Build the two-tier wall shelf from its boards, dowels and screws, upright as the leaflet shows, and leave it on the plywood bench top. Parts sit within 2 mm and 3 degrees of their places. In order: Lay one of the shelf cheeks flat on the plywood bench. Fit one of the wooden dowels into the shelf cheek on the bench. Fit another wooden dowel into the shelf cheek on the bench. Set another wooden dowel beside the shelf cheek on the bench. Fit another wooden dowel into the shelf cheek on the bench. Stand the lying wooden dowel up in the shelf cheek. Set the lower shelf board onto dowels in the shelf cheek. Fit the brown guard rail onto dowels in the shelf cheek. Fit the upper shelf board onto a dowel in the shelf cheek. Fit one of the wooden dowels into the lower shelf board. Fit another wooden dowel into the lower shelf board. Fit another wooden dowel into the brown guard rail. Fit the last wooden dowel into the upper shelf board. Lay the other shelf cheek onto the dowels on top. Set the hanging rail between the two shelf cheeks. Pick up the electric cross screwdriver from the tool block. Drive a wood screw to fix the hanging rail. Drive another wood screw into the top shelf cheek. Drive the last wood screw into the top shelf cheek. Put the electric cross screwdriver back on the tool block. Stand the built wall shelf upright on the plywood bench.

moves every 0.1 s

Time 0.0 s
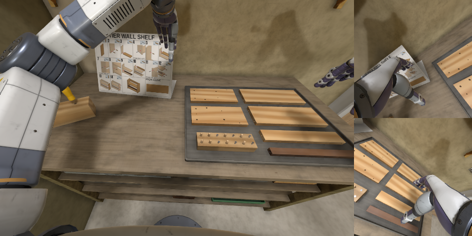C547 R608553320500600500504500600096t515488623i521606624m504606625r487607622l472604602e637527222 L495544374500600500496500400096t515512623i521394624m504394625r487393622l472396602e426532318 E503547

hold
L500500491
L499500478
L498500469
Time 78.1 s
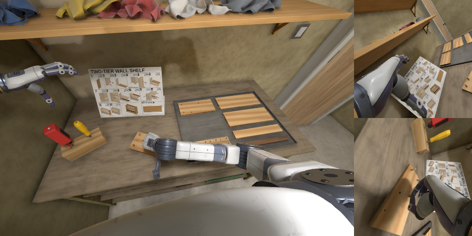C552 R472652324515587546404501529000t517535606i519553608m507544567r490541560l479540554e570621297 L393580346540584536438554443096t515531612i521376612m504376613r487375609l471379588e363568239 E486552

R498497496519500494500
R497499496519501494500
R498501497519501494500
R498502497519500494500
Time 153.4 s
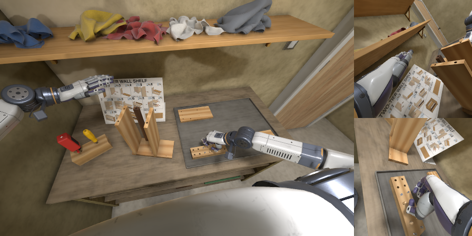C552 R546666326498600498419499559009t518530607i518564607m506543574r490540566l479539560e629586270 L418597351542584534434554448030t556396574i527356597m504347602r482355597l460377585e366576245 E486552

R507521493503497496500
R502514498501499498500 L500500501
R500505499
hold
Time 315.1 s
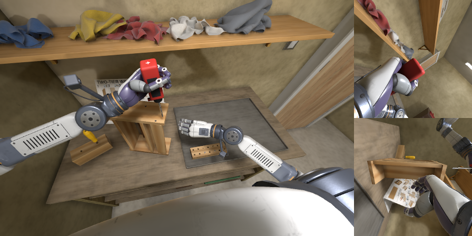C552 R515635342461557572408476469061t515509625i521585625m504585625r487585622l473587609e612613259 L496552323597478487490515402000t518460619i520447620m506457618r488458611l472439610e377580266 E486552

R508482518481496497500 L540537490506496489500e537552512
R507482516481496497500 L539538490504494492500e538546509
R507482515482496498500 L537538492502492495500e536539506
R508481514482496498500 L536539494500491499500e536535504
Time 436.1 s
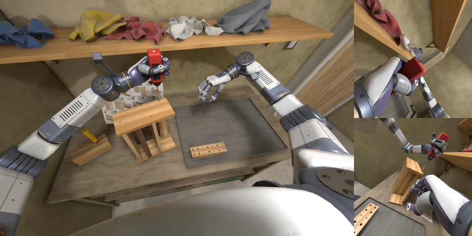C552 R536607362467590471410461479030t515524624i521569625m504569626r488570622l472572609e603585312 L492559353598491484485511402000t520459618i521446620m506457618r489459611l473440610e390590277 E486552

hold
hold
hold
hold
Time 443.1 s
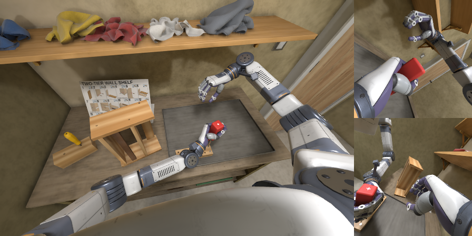C552 R536607362467590471410461479030t515524624i521569625m504569626r488570622l472572609e604585311 L557627333598486513514510402000t519459618i521446620m506457618r489458611l472440610e443625266 E486552

L501501502
L501502502
L501504501
L501505500
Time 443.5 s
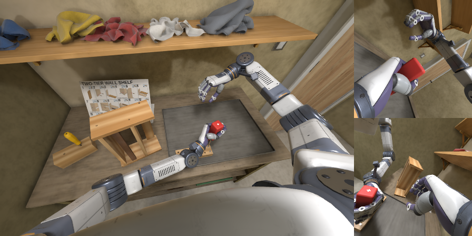C552 R536607362467590471410461479030t515524624i521569625m504569626r488570622l472572609e603585311 L557628334598486513514510402000t519459618i521446620m506457618r489458611l472440610e444624267 E486552

L500506499
L500505499
L500504500
hold
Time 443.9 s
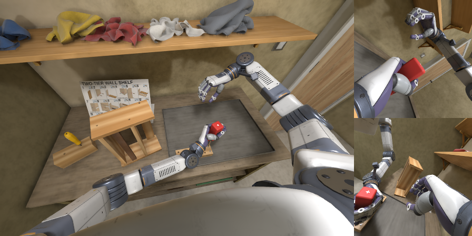C552 R536607362467590471410461479030t515524624i521569625m504569626r488570622l472572609e604585311 L557629334598486513514511402000t520459618i521446620m506457618r489458611l472440610e444624267 E486552

L500502500
L499497500
L499491501
L499482500e496499501
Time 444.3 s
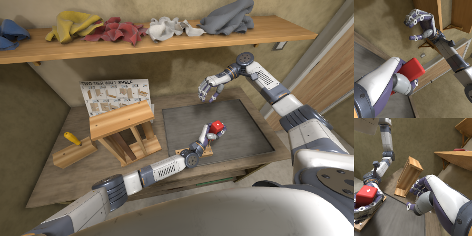C552 R536607362467590471410461479030t515524624i521569625m504569626r488570622l472572609e603585311 L557627334598486513514510402000t519459618i521446620m506457618r489458611l472440610e444625266 E486552

L500476499e494497505
L500471499e492494509
L500471500e494495508
L500481501e497497504
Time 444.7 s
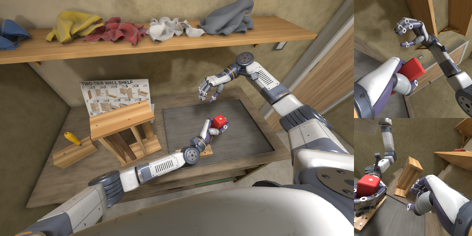C552 R536607362467590471410461479030t515524624i521569625m504569626r488570622l472572609e604585311 L557616334598486513514510402000t519459618i521446620m506457618r489458611l472440610e441623269 E486552

L500492500e499500501
hold
hold
hold
L501509500e500496505
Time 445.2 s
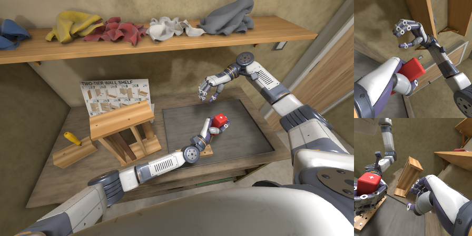C552 R536607362467590471410461479030t515524624i521569625m504569626r488570622l472572609e604585311 L557615334598486513514510402000t519459618i521446620m506457618r489458611l472440610e441623269 E486552

L501518501e502496506
L501523501e503497504
L501520500e504499502
L500516500e503499501
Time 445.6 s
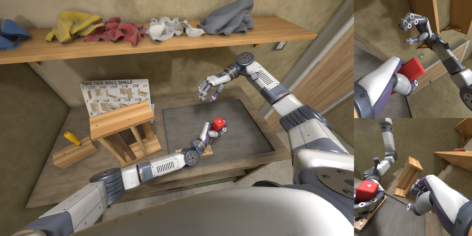C552 R536607362467590471410461479030t515524624i521569625m504569626r488570622l472572609e604585311 L558623334598486513514510402000t519459618i521446620m506457618r489458611l472440610e442622271 E486552

L500511500e502500501
L500506500e501500500
hold
hold
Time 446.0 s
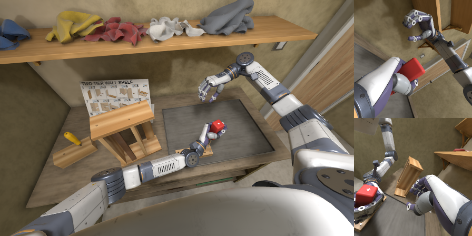C552 R536607362467590471410461479030t515524624i521569625m504569626r488570622l472572609e604585311 L558627334598486513514510402000t519459618i521446620m506457618r489458611l472440610e442621271 E486552

hold
L499500499
L498502498
L498503499
L499503499
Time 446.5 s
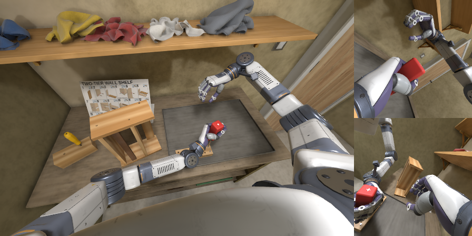C552 R536607362467590471410461479030t515524624i521569625m504569626r488570622l472572609e604585311 L557627334598486513514510402000t519459618i521446620m506457618r489458611l472440610e442622271 E486552

L500502500
L500502500
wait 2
L500499500
hold
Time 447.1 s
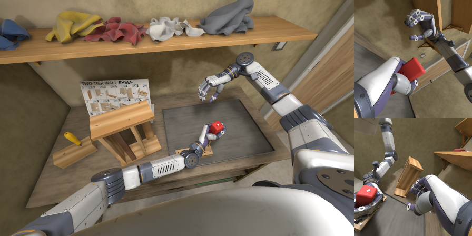C552 R536607362467590471410461479030t515524624i521569625m504569626r488570622l472572609e604585311 L557628334598486513514510402000t519459618i521446620m506457618r489458611l472440610e442622271 E486552

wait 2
L500501500
L501502500
L501503500
L500503500
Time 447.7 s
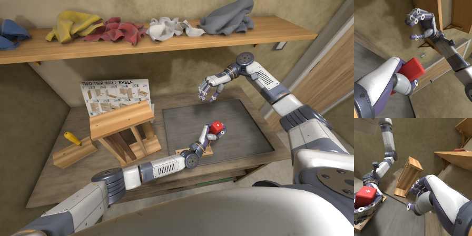C552 R536607362467590471410461479030t515524624i521569625m504569626r488570622l472572609e604585311 L557629334598486513514510402000t519459618i521446620m506457618r489458611l472440610e443622271 E486552

L500504500
L500504500
hold
L499502501
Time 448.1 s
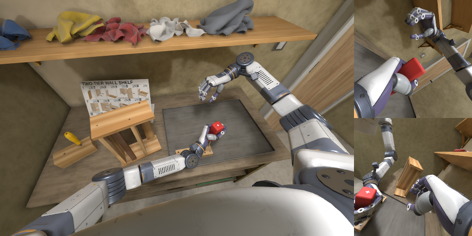C552 R536607362467590471410461479030t515524624i521569625m504569626r488570622l472572609e604585311 L558630334598487513514510402000t519459618i521446620m506457618r489458611l472440610e443622272 E486552

L499496501
L499489500
L500481499
L500476499e495501499
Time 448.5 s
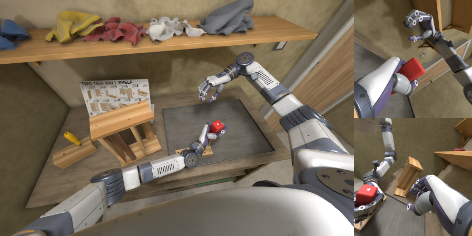C552 R536607362467590471410461479030t515524624i521569625m504569626r488570622l472572609e603585311 L557626334598486513514510402000t519459618i521446620m506457618r489458611l472440610e442622270 E486552

L500471500e495500499
L500470500e496501498
L500480500e498501498
L500492500
